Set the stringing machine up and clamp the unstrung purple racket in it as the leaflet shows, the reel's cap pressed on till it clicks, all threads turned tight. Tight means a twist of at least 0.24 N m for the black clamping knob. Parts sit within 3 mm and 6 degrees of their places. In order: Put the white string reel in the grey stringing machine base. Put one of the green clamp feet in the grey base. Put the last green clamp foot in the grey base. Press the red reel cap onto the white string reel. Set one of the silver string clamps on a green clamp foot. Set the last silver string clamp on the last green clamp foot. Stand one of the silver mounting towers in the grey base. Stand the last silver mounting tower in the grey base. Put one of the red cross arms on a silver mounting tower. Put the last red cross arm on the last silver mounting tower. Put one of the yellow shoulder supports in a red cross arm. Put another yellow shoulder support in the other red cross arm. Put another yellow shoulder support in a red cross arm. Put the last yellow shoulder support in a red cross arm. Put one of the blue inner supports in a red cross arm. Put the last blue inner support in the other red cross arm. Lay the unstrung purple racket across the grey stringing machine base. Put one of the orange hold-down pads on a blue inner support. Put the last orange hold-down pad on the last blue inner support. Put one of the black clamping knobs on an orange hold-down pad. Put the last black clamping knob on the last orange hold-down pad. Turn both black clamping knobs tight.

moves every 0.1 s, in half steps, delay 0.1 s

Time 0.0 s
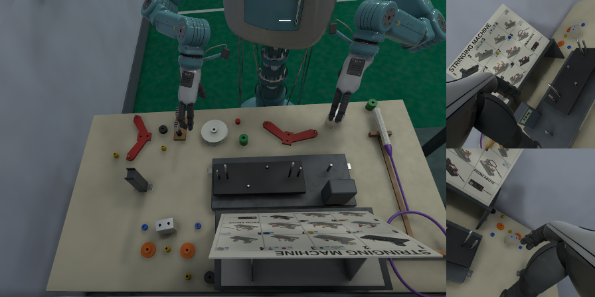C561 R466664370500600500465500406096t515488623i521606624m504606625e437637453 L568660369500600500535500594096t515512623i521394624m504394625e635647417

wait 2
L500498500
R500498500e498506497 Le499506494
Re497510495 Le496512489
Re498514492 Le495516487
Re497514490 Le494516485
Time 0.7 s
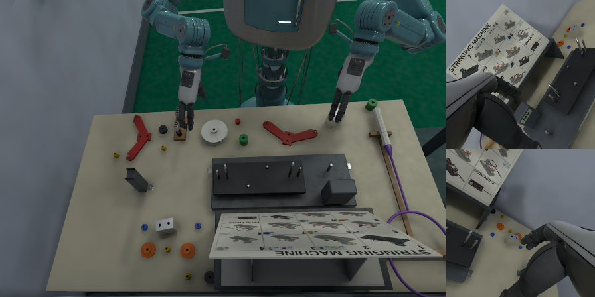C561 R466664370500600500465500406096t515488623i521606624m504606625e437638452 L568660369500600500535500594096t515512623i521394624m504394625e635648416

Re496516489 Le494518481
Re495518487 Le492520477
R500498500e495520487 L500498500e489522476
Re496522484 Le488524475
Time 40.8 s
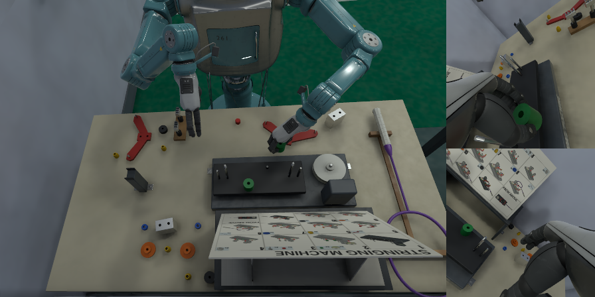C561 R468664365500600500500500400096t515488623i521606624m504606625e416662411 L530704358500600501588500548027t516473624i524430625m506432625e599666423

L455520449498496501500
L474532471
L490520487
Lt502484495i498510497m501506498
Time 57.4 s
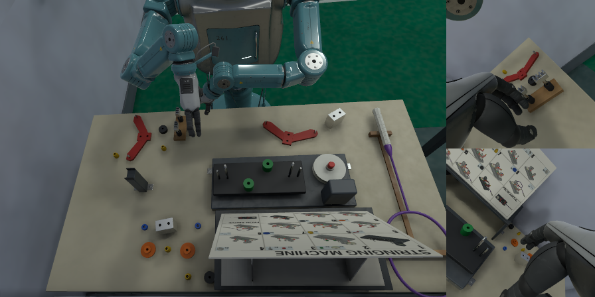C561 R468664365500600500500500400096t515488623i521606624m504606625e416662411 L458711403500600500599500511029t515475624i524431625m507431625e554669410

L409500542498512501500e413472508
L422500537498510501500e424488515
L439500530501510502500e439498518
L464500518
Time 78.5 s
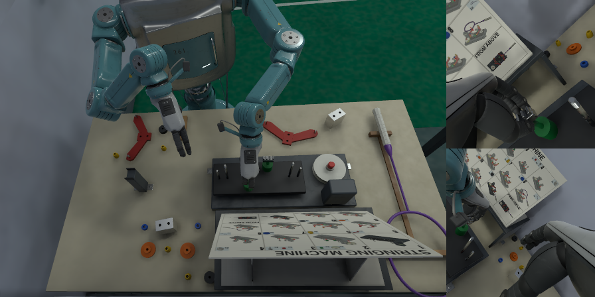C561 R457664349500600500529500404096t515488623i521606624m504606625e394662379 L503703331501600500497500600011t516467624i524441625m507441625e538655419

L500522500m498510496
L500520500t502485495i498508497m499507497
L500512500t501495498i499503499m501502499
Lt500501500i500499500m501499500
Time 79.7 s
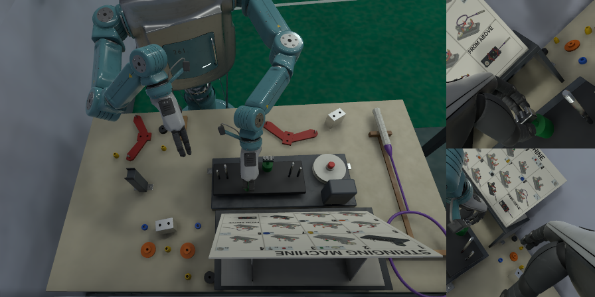C561 R457664349500600500529500404096t515488623i521606624m504606625e394662379 L503708331501600500497500600022t515472624i524435625m507435625e537658419

hold
hold
Ri501500500 Lt500501500m499500500
Ri502500500m501500500 Li499500500
Rm502500500
Rm502500500
Ri501500500
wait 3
R488520479500502500500t500505501i500492501m500494500e474498499 L501464502500502500500t500506501i500493500m500494500
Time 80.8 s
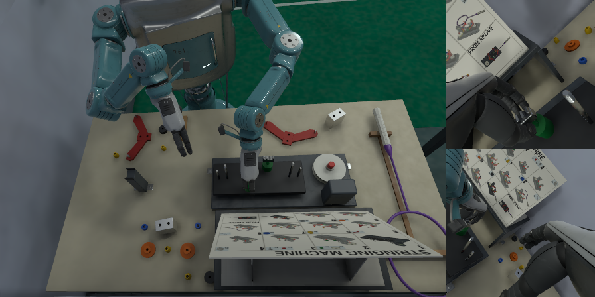C561 R457664349500600500529500404096t515488623i524605624m506606625e394662379 L503707331501600500497500600023t515472624i523434625m506434625e537658419

R475540455t500510501i500486501m500489500e447494500 L505430509500504500500t500512501i500488500m500488500
R465554437500504500500t500512501i500486501m500488500e439500502 L521426537500510500500t500512500i500487500m500488500
R462560432500504500500t500513500i500489500m500488500e451514507 L537444571500514500500
R463564429500506500500t500512500i500489500m500488500e462524510 L552462592501516502500i500497500
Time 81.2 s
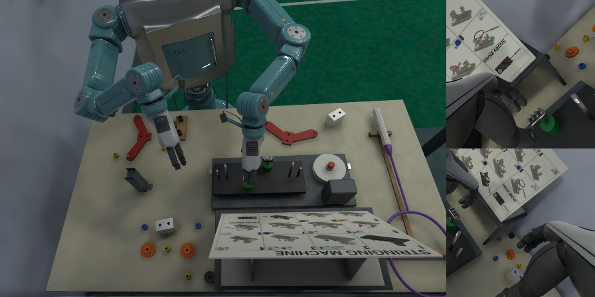C561 R452672340500600500527500404079t515499624i524591626m506595625e386661379 L506695336502600500502500600045t515483625i523422625m506423625e542653421

R460564428t500512500i500490500m500488500 L555470598501518502500t500502500
R458566429499504498500t500506500i500496500m500490500 L554478600503518501500
R460564428499504498500t500504500i500497500m500495500 L554480600503516501500
R462564428498506501500t500504500i500498500m500497500e496526509 L556480599503516501500
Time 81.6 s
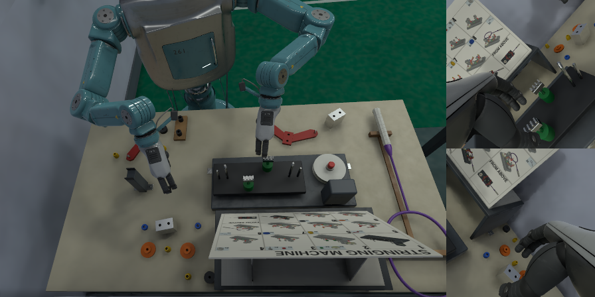C561 R444686325500600501524501403056t515511624i524581626m506581625e379666381 L517689356501600499514501599050t515486624i523421625m506421625e562652436

R460564428498506501500t500505500i500497500m500498500 L557480601503518501500
R461564430t500501500i500499500m500499500 L555478602503518501500
R462566432497504499500t500503500i500497500m500497500 L554478600503518501500e548484606
R469572441497506499500t499500500i500500499m501500500 L554478600503518501500
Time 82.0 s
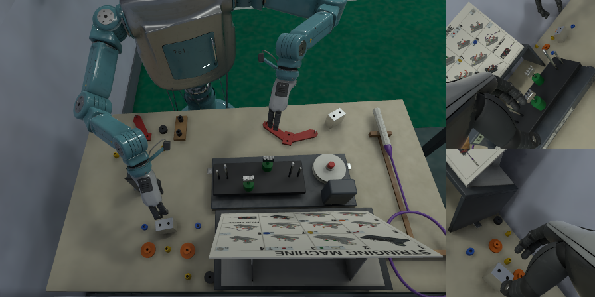C561 R435700309500600501521501402050t515514624i524579626m506579625e379670382 L528684378501600499526500596050t515486624i523421625m506421625e576651456

R477578455t499500500 L556478599503518501500
R487576473500504500500t500499500i500501500m500501500 L555480598503516501500
R494564485 L551482595501516502500
R500538496 L545482585501514502500
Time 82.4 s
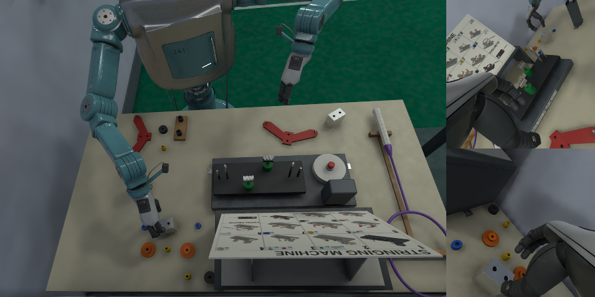C561 R431715301500600501517501402050t515514624i524579625m507579625e383673383 L540680398501600499538500593050t515486624i523421625m506421625e582647479

L535484567503512501500
L522492538
hold
hold
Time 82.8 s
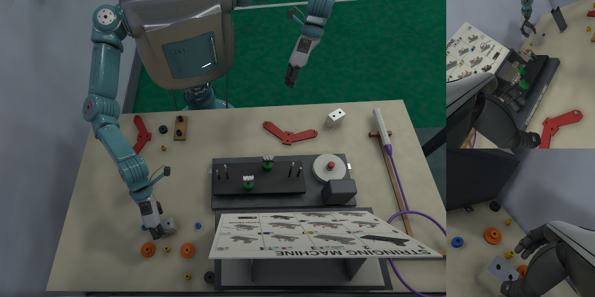C561 R431718301500600500517500401050t515514624i524579625m506579625e384675384 L546677410500600500544500590050t515486624i523421625m506421625e582645496

hold
hold
R498528501t500502500i500499500m500499500
R497556499t500507499i500497499m500497499 L500500500
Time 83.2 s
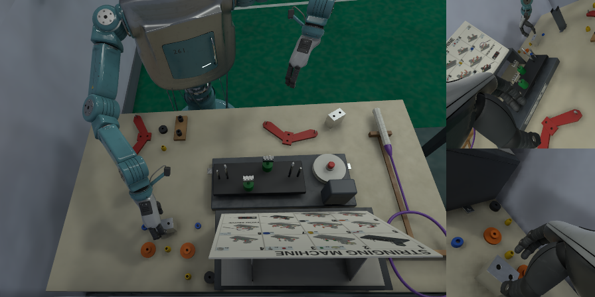C561 R431719301500600500517500401050t515514624i524579625m506579625e384675384 L546677410500600500544500590050t515486624i523421625m506421625e582645496

R500562500t500502500i500499500m500499500
R502546499t500507499i500496499m500496499
R500526500t500499500i500500501m500500501
hold
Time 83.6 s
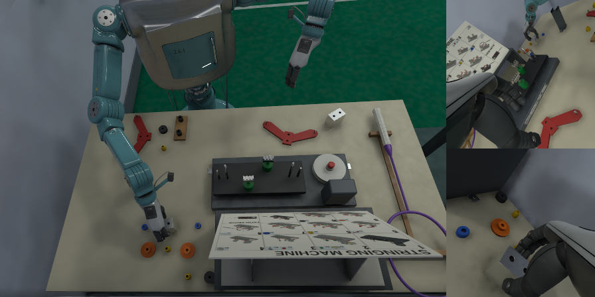C561 R431730301500600500517500401041t515519624i524576625m506576625e386679385 L546677410500600500544500590050t515486624i523421625m506421625e582645496

hold
Rt500501501i500497500m500497500
Rt500508501i500494500m500491500
Rt500510500i500494499m500494499
Rt500505500i500494500m500494500
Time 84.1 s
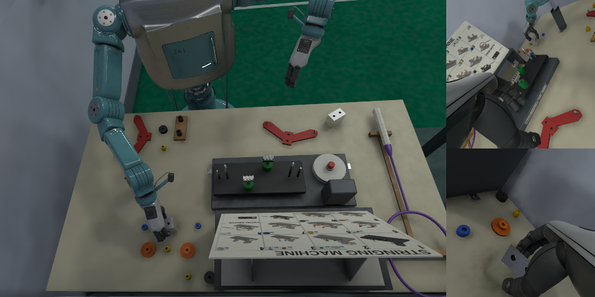C561 R431730301500600500517500401039t515520625i524574626m506574626e386679385 L546677410500600500544500590050t515486624i523421625m506421625e582645496

Rt500500499i500494500m500499500
Rt501511497i500495499m500494498
Rt502523494i499491497m500489496
Rt503532490i498487496m499486495
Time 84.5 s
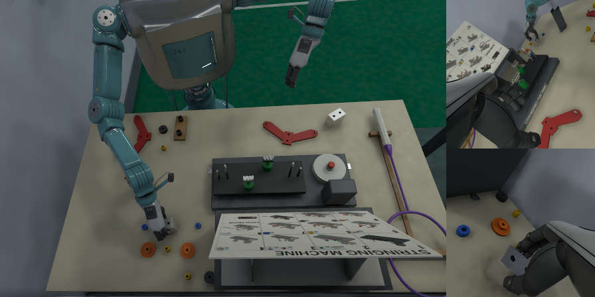C561 R431730301500600500517500401033t515522624i524570626m506570626e386679385 L546677410500600500544500590050t515486624i523421625m506421625e582645496

R500500500m499486495
hold
Rt503528490
Rt503527491
Rt502526492i499487497m500487496
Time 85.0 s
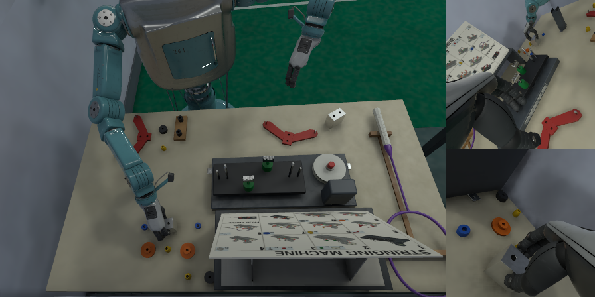C561 R431731301500600500517500401030t515525624i523570625m506570625e386679385 L546677410500600500544500590050t515486624i523421625m506421625e582645496

Rt502525492i499488497
R504482503500502500500t502524493m500488496
R512450509t502523493i499489497
R530422520497504499500t502522493m499489496
R551416538500506500500t502521494e497482490
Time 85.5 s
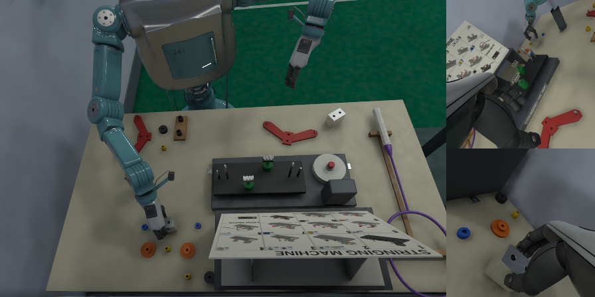C561 R432727302500600500516500401030t515525624i524570625m506570626e385679385 L546677410500600500544500590050t515486624i523421625m506421625e582645496

R567422550500506500500e512482489
R574426555500506500500m500489496e524484489
R574426555500506500500t501522494e535482489
R573428556503506501500e542480490
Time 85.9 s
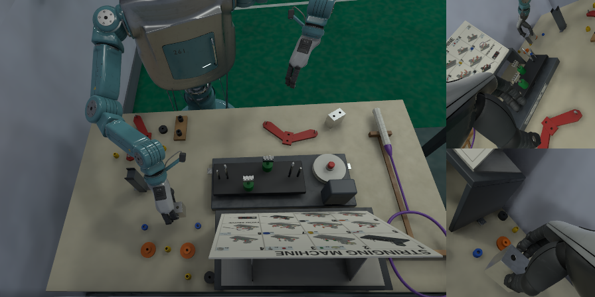C561 R444710311500600499512499401030t515525624i524570625m506570625e386676383 L546677410500600500544500590050t515486624i523421625m506421625e582646496

R575430556502506499500e550474490
R575430556500506500500
R574428555500506500500
R573428556502506499500e561456494
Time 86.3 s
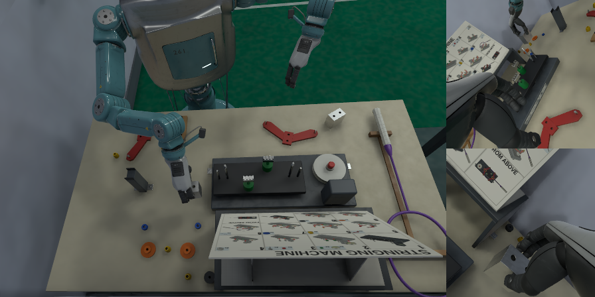C561 R459696323500600500507500400030t515524624i524570625m506570625e396671381 L546677410500600500544500590050t515486624i523421625m506421625e582646496

R572430554502506499500e552436491
R572432554501506502500e549420493
R560450546501506502500e543432499
R548482537500504500500e529454502
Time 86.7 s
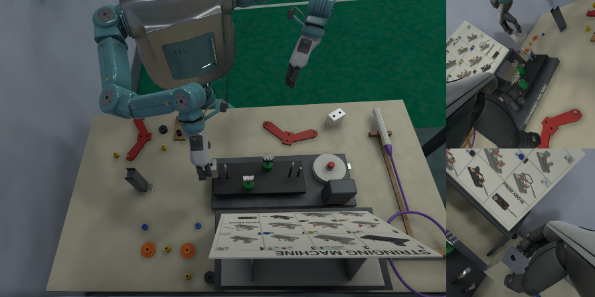C561 R474681334500600500503500400030t515524624i524570625m506570625e408659380 L546677410500600500544499590050t515486624i523421625m506421625e582646496

R529506523e517480502
R512506509e507494501
hold
hold
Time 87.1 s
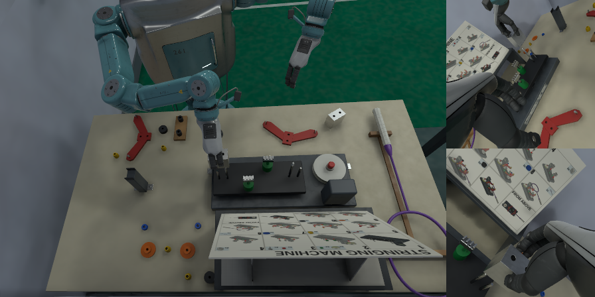C561 R481680340500600500501500400030t515524624i524570625m506570625e412653381 L546677410500600500544500590050t515486624i523421625m506421625e582646496

hold
R500510500500504500500
R500520500503506501500
R501520502
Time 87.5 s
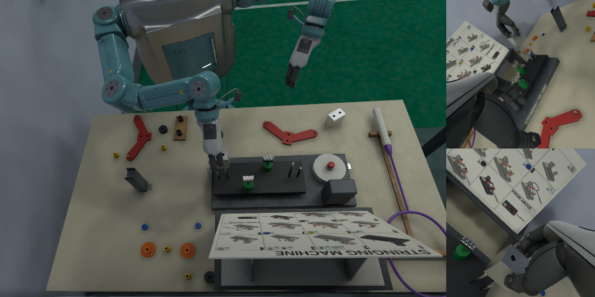C561 R481682340500600500499500400030t515524624i524570625m506570625e412653381 L546677410500600500544500590050t515486624i523421625m506421625e582646496

R501514502
R500510500t503522494i499490498
R500510500
R500508500
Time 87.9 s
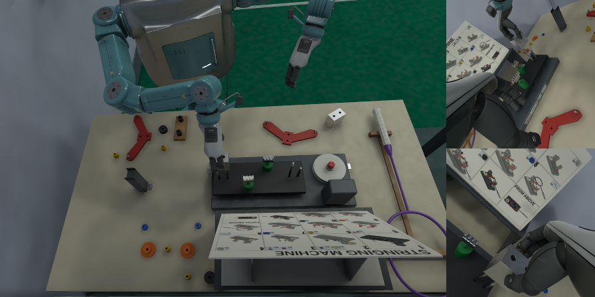C561 R481685340500600501498501400030t515524624i524570625m506570625e413655381 L546677410500600500544500590050t515486624i523421625m506421625e582646496

R500508500
hold
hold
hold
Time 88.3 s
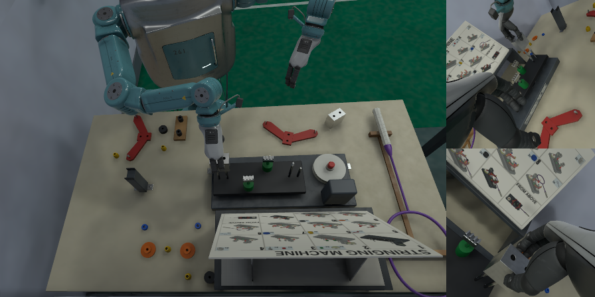C561 R481687340500600501498501400030t516525625i524570625m506570625e413656381 L546677410500600500544500590050t515486624i523421625m506421625e582646496

R498516501t501521494
R498534501
R500550500
R500552500
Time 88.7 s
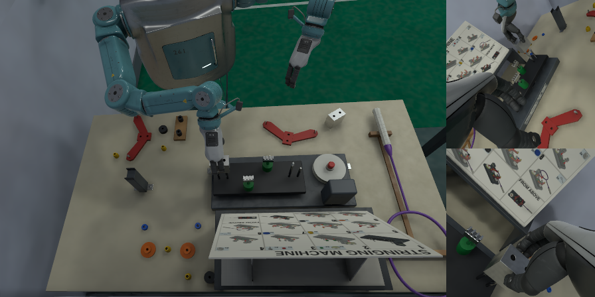C561 R481692340500600501498501400030t515525624i524570625m506570625e412659381 L546677410500600500544500590050t515486624i523421625m506421625e582646496

R500554500
R500554500e496522505
R500556500e498522505
R500552500e498524505
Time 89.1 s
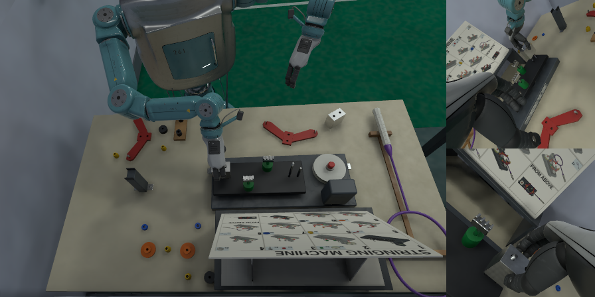C561 R481703340500600501498501400030t515524624i524570625m506570625e411665382 L546677410500600500544500590050t515486624i523421625m506421625e582646496

R500548500e500522504
R500538500t501515496i499493498m500492497
R500520500t500505499i500498499m500497499
Rt500499500i500501500m500501500
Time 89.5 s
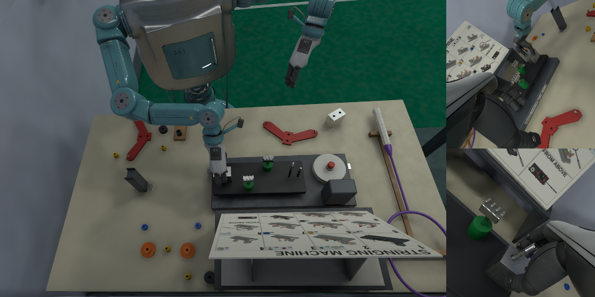C561 R481713340500600501498501400031t515524624i524570625m507570625e411669383 L546677410500600500544500590050t515486624i523421625m506421625e582646496

Rt500499500i500502500m500502500
Rt500499500i500502500m500502500
Rt500498500i500503500m500502500
Rt500494500i500505500m500505500
Rt500495500i500503500m500504500
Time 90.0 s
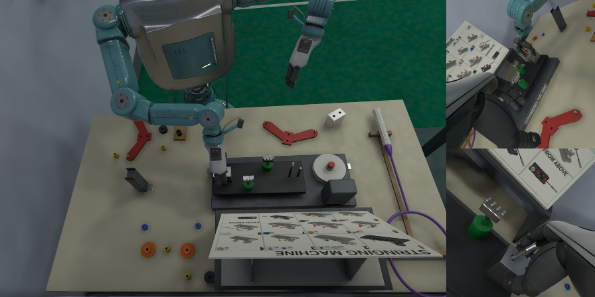C561 R481713340500600501498501400037t515521625i524573625m507573625e411669383 L546677410500600500544500590050t515486624i523421625m506421625e582646496

Rt500497500m500502500
hold
hold
Rt500501500
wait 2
R497466502500496500500t500495500i499505500m500505500 L526520497500488500500
R489434504500492500500t500489500i499511500m500511500 L553540493500474500500
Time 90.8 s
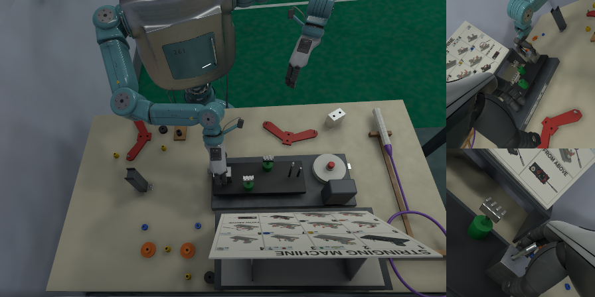C561 R481713340500600501498501400043t515518625i524576625m507576625e411669383 L546677410500600500544500590050t515486624i523421625m506421625e582646496

R461426513498480501500t500487500i500513500m500513500 L570550493500466500500
R431442525500470500500i500509500 L572552494500462500500
R409456530500464500500 L571554492500462500500
R401464532503462501500e373490498 L573556491499462498500
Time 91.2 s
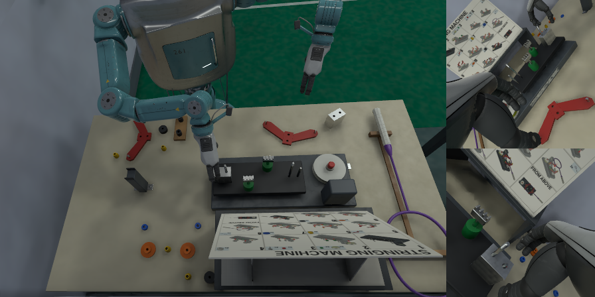C561 R474700343500600500512500401067t515506625i524588625m507588626e400666380 L559687408500600501523500597050t515486624i523421625m506421625e582646501

R400470533503462501500e372486510 L575556490499462498500
R398470534503464501500 L573554491499462498500
R399470536500464500500 L573554491499462498500
R399470536500462500500 L573556491500462500500
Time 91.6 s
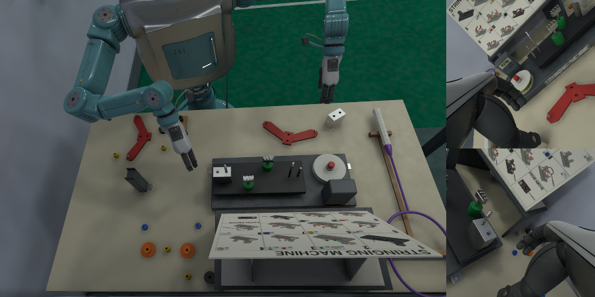C561 R453693349500600500538500407070t515504625i524589625m507589625e373663382 L574699407500600500495500600050t515486624i523421625m506421625e581647502

R399470536503462501500 L573556491500462500500
R398470534503462501500 L569556491499464498500
R400470533502462499500 L549558493499466498500
R400470533502464499500 L530558497499472498500
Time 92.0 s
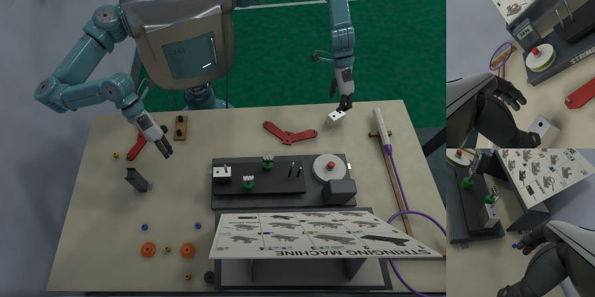C561 R432686357500600500561500421070t515504625i524589625m507589625e349660392 L589710405499600500469500595050t515486624i523421625m506421625e582649499

R400470535503464501500 L512538498499484498500
R406472532500464500500 L503514498500494500500
R417476528500470500500 L500502500500498500500
R434480521502476499500
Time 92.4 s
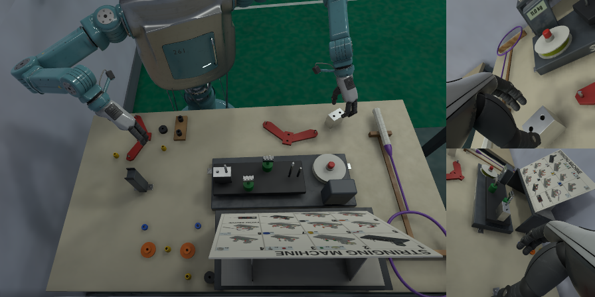C561 R411680364500600499580500440070t515504625i524589625m507589625e330652410 L593719404500600500456500590050t515486624i523421625m506421625e582652497

R461488513502486499500
hold
hold
hold
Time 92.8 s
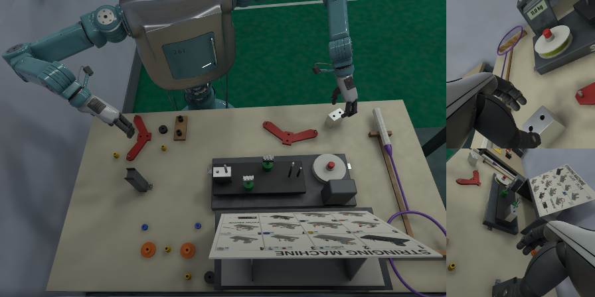C561 R402677367501600499586499449070t515504625i524589625m507589625e324648418 L593719404500600500456500590050t515486624i523421625m506421625e582652497

L500528500500492500500t500497500i500501500m500501500
L499554498500484500500t500492499i500503499m500503499
L499560498500488500500t500497500i500501500m500501500
L500546500t500493500i500504500m500504500
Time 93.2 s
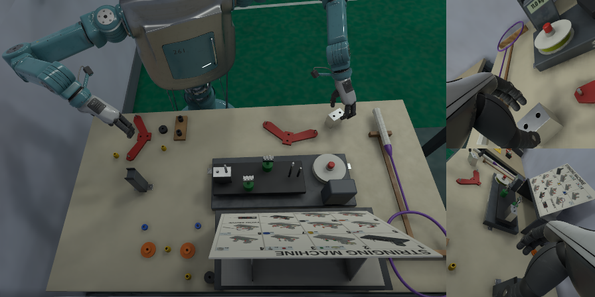C561 R402677367500600500586499449070t515504625i524589625m507589625e325648418 L593724404500600500451500587046t515483624i523422625m506422625e582653495

L501526502t500502500i500500501m500500501
L501510502
Lt500504500i500499500
Lt500498501i500504500m500503500
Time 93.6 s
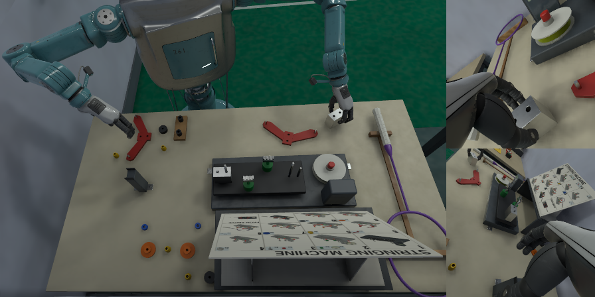C561 R402677367500600500586499449070t515504625i524589625m507589625e325648418 L594730404500600500449500586043t515481624i523423626m506424626e582655494

Lt500491501i500506500m500509500
Lt500490500m500506500
Lt500494500i500506500m500506500
Lt500498499i500502499m500502499
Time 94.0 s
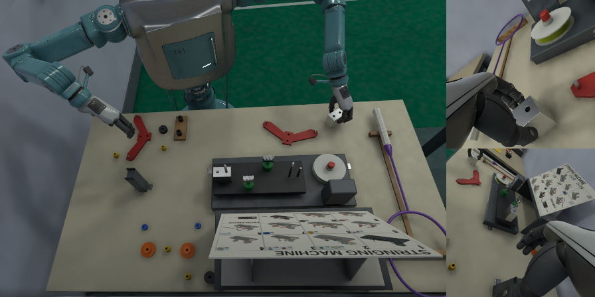C561 R402677367500600500586499449070t515504625i524589625m507589625e325648418 L593731404500600500449500586034t515477625i524428626m506429626e582655494

Lt501488497i500506498m500507497
Lt502477493i499511497m500511496
Lt503470490i499514497m500514495
Lt503470490i498514497m499515495
Li498514496
Lt502472490m499514495
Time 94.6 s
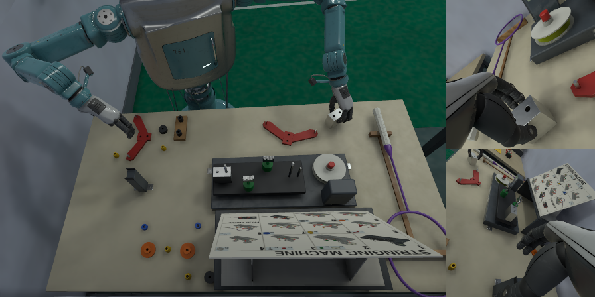C561 R402677367500600500586499449070t515504625i524589625m507589625e325648418 L593731404500600500449500586030t515475624i524430625m506430625e582655494

Lt502473491i499513496m500513495
Lt502474492i499512497
hold
Lt502476493i499511498m500512496
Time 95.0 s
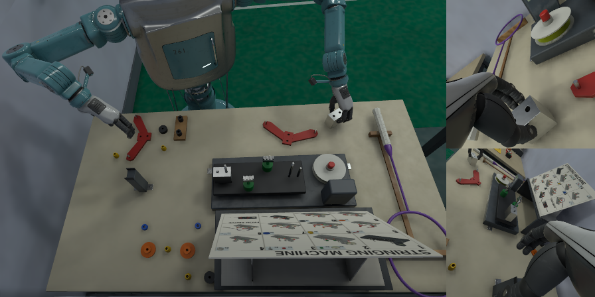C561 R402677367500600500586499449070t515504625i524589625m507589625e325648418 L594731404500600500449500586030t515475624i524430626m506430625e582655494

Lt502477493m499511496
L499498498
Lt502478493i498510497
Lt502479494
L500498500m500510496
Lt501478494
Lt501477493i499511497m500511496
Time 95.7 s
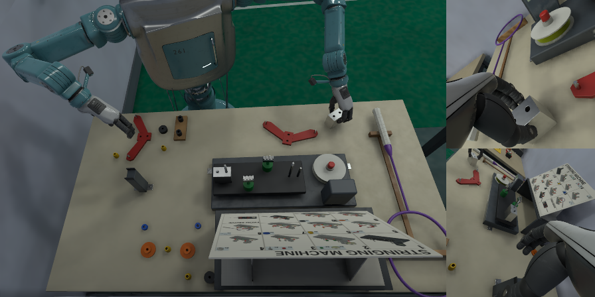C561 R402677367500600500586499449070t515504625i524589625m507589625e325648418 L593731404500600500449500586030t516475624i523430625m506430625e582656493

L498482497500502500500t501476492i499512497m500512496
L492452491500506500500
L478432473500510500500t502475492
L462428453500514500500e503488473
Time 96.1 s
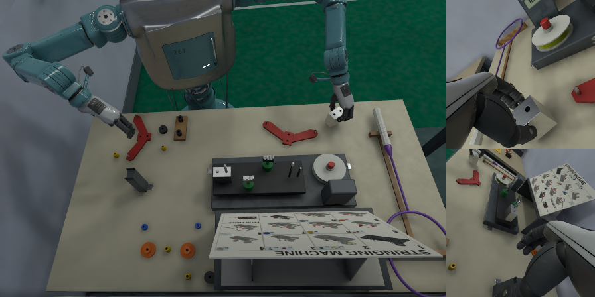C561 R402677367500600500586499449070t515504625i524589625m507589625e325648418 L592725403500600500452500588030t515475624i523430625m506430625e582655494

L449436434500516500500
L445440427500516500500
L444446428500516500500
L444444428500518500500
